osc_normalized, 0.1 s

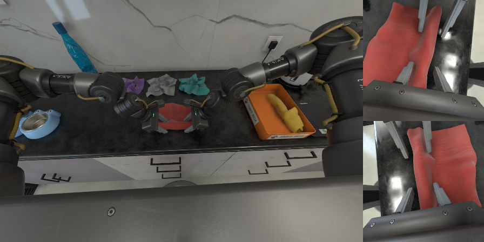R 431 -47 21, 9 51 -86, 99 0 10, 50. L 434 61 20, 9 -50 -86, -99 0 -11, 52. Base. Head -3 56. Camera 121 -4 521, 56 -3 -83, -5 -100 0

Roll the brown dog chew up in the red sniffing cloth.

[-0.003, 0.003, -0.001, 0.000, 0.000, 0.000, 0.16, -0.002, -0.001, -0.001, 0.000, 0.000, 0.000, 0.13, 0.000, 0.000, 0.000, 0.000, 0.000]
